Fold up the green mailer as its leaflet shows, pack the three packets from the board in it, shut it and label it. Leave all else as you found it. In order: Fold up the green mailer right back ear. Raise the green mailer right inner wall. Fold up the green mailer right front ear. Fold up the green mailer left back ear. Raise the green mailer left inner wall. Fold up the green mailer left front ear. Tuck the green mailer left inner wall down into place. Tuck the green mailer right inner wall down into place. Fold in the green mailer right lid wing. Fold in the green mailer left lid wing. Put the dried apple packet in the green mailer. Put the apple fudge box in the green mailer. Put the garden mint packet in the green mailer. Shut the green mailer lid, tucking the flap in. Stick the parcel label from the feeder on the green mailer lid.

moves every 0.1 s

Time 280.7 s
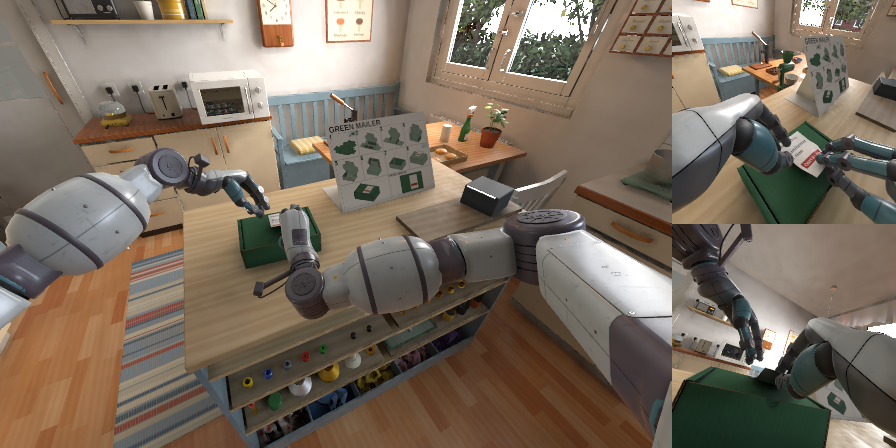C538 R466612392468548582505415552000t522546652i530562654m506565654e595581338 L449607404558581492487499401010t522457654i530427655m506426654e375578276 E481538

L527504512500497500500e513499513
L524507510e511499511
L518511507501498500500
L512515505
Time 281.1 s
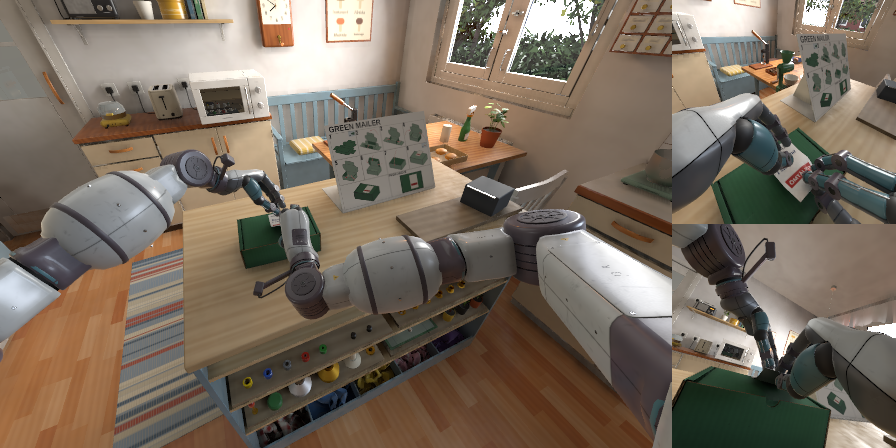C538 R466612392468548581505415552000t522546652i530562654m506565654e595581338 L459610409558581494490499401010t522457654i530427655m506426654e380578281 E481538

L506514502
L503511501
L500509500
L500509500
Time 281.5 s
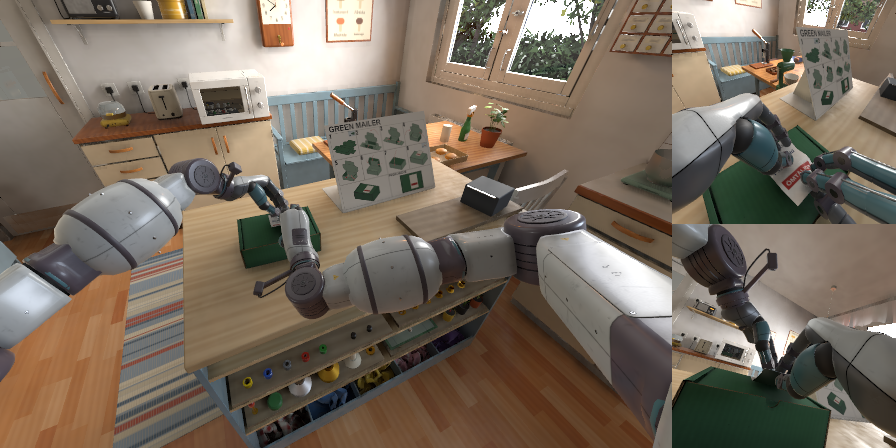C538 R466611393468548582505415552000t522546652i530562654m506565654e595581338 L460614410559581495491500400010t522457654i530427655m506428653e382581281 E481538

L500509500
Lm500498502
hold
hold
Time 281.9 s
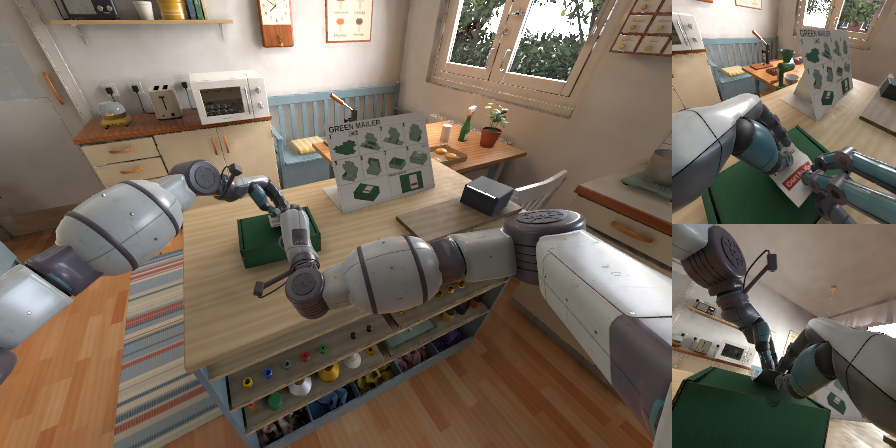C538 R466612393468548582505415552000t522546652i530562654m506565654e594581338 L460614410559581495491501400009t522457654i530427655m506429652e382581281 E481538

R500499501t500503499i500498499m500499499 Lm499496504
R500497502t501500500i500499500m500499500
R500496503t500499500i500501500m500501500 Lm499495504
R500496503i500501500 Lm499494504
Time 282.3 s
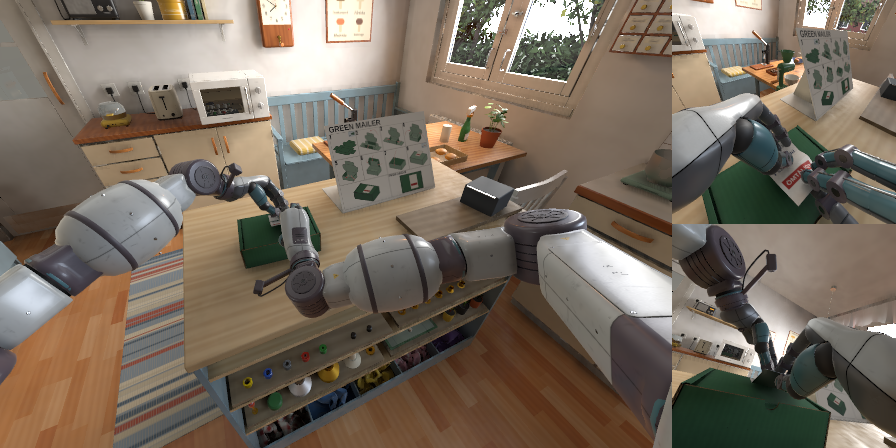C538 R466611393468548582505415552000t522545653i530562654m506565654e595580339 L460614410559581495491501400009t522457654i530427655m506429653e382581281 E481538

R500497503t500499500i500502500m500502500 L500509499
R500498502t500499500i500502500m500502500 Lm499493504
R500500500t499495500i500506500m500505500
R501500497t499491500i500512500m500510500 Lm498493504
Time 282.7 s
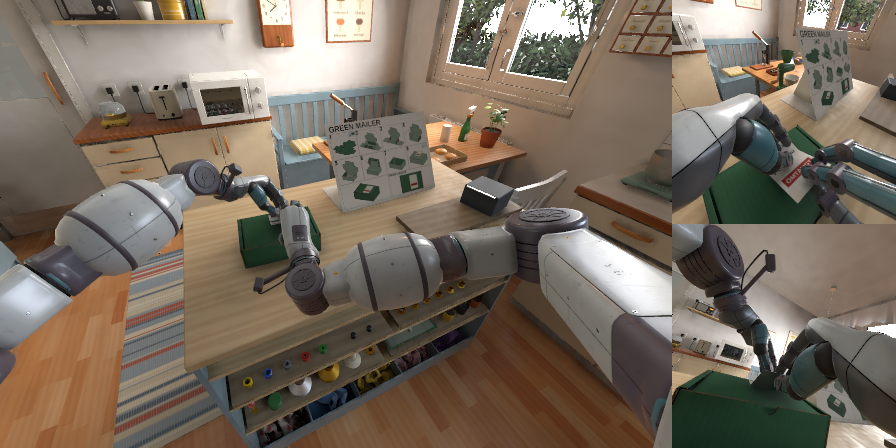C538 R466610394468548582505415552004t522542653i530565654m506568654e595580339 L460614410558581495491501400009t522457654i530427655m506429654e382581281 E481538

R502501496t499491500i500512501 Lm498492505
R502500494t500493500
R502500493 Lm499491505
R499500502t500500499m500501500 L500501501500500500500m499490505
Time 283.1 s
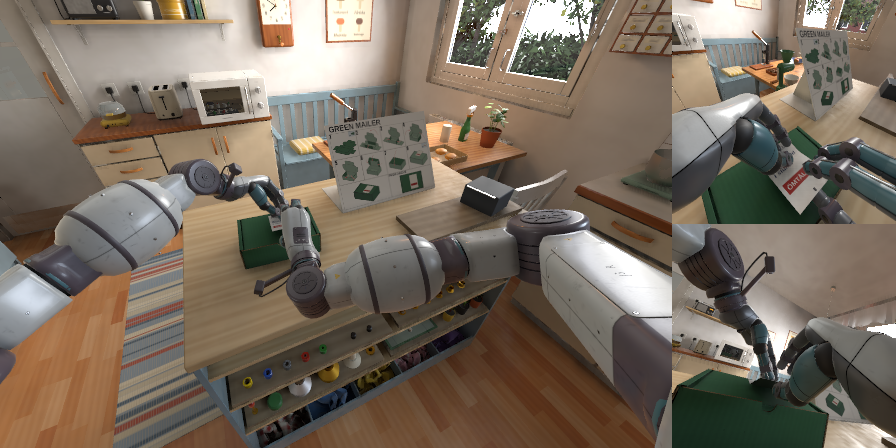C538 R467610392468548582505415552026t521530654i530576655m506577654e596581338 L461614410559581495491501400008t522457654i530427655m506431654e382581281 E481538

Ri500501500 Lm499488505
Rt499502499 Lm499488504
Rt499502500
Rt500502500
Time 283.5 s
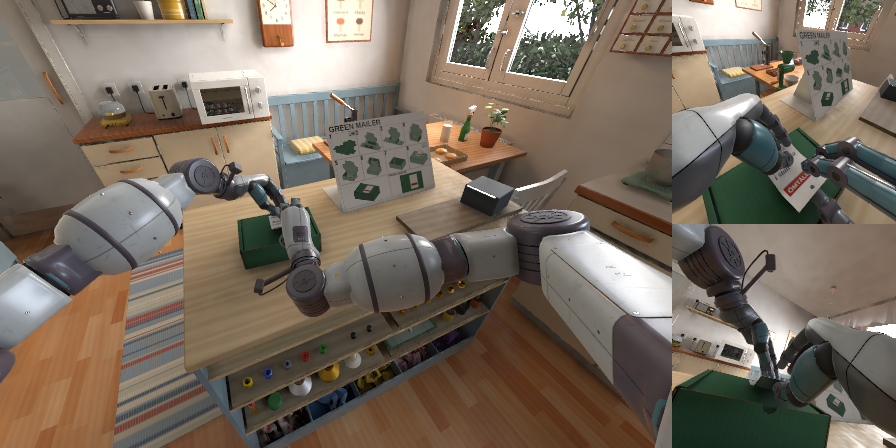C538 R467610393468548582505415552024t521532652i530577655m506577654e596581338 L461613410559581496491501400011t522457654i530427655m505425656e382581281 E481538

Rt500502501 Lm500493502
Rt500502501 Lm500494502
Lm500495501
Lm500496501
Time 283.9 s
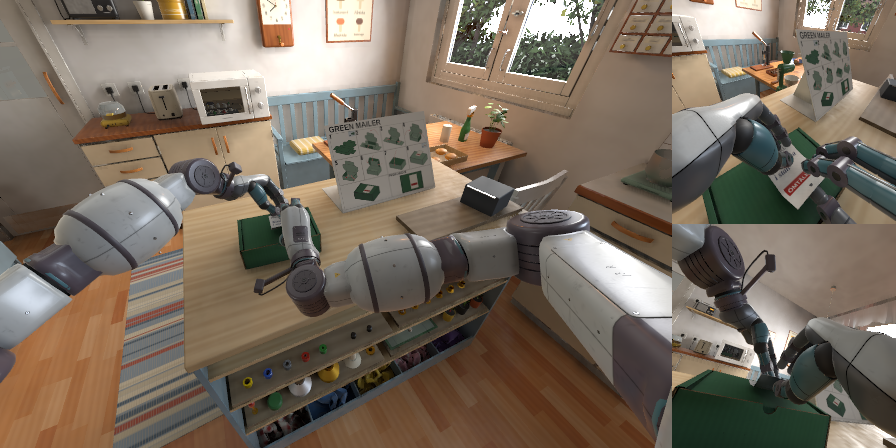C538 R467610393468548582505415552022t521534653i530577655m506577654e596581338 L461613410559581496491501400012t522457654i530427655m506424656e382581281 E481538

Rt499501500 L500503500m500497501
hold
R500500500t499501499 L500504500m499498501
L500506501m499499501
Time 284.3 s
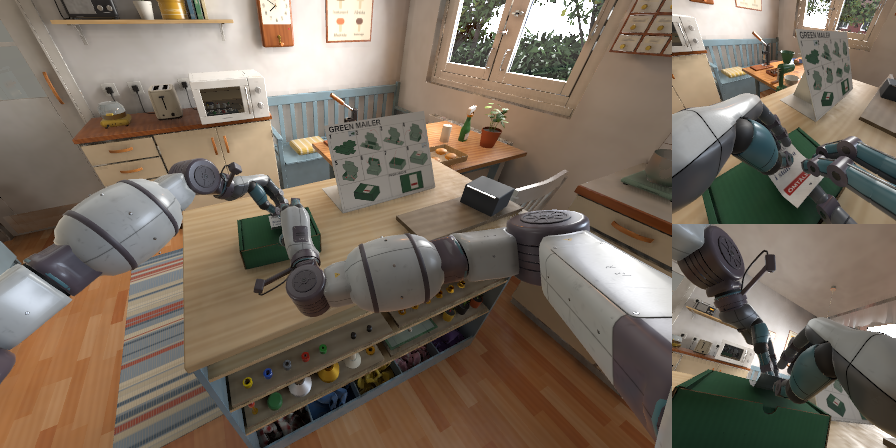C538 R467610393468548582505415552021t522535654i530577655m506577654e596581338 L461613410559581496491501400012t522457654i530427655m506424655e382581281 E481538

L499509501
L499511501m500499501
Rt499499500 L499512500m500499501
L499512500
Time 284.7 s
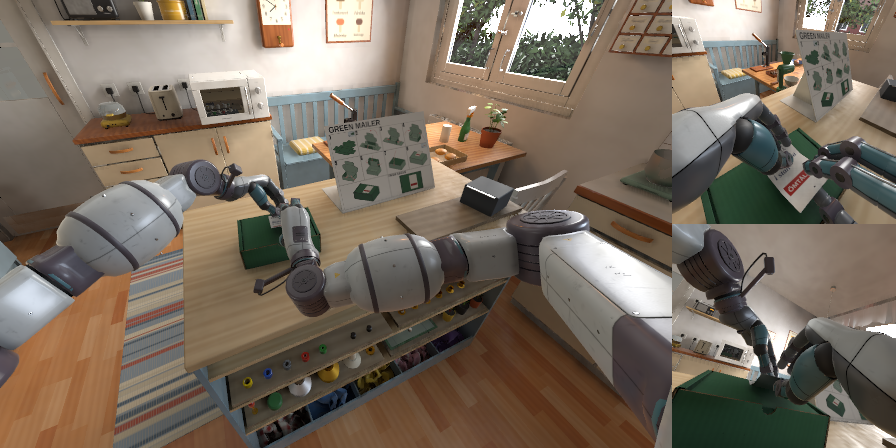C538 R467610393468548582505415552021t521536653i530577655m506577654e595581338 L460614411559581496491502400011t522457654i530427655m506426654e382582281 E481538

hold
hold
Lm499498502
R499501502495500499500
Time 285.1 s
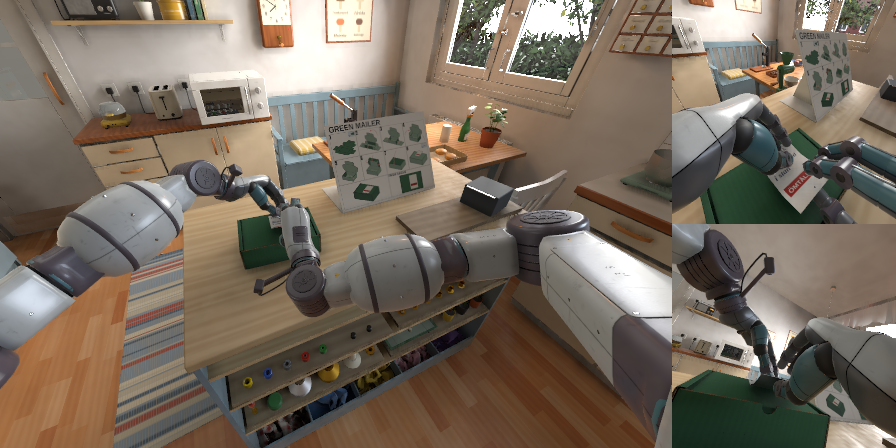C538 R467610393468548582505415552022t521535653i530577655m506577654e595581338 L461614411559581497491503400010t522457654i530427655m506426654e382582281 E481538

R499502503488500496500 Lm498498503
R499501504483500494500t499500501e503485504
R499501503481500493500e502480506
R499499502481500493500
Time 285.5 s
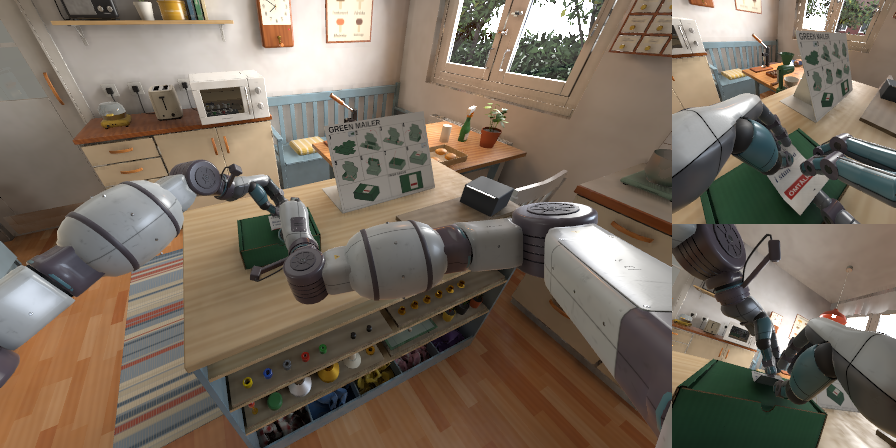C538 R466611393472565570500427568022t521535654i530577655m506577654e596576340 L461613411559581497490503400010t522457654i530427655m506427654e382582281 E481538

R499500501481500493500
R500500500482500494500e500482505
R500500499484500495500
R500499497488500496500t500499499
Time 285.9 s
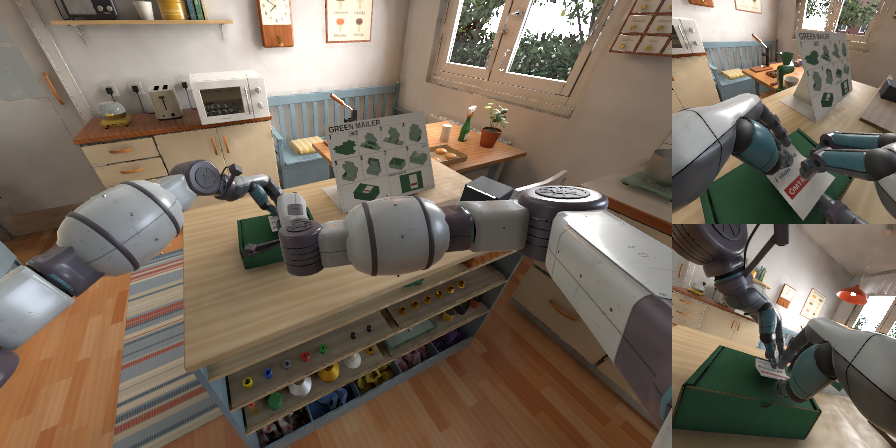C538 R467612392478582552494445584020t521537654i530577655m506577654e596569341 L461614411559581497490503400010t522457654i530427655m506428654e382582281 E481538

R501499495493500498500 Lm499495503
R502498494497499499500t499496500
R502500495498500499500t500499500 Lm499492504
R502501496498500499500t500501500 Lm499492504
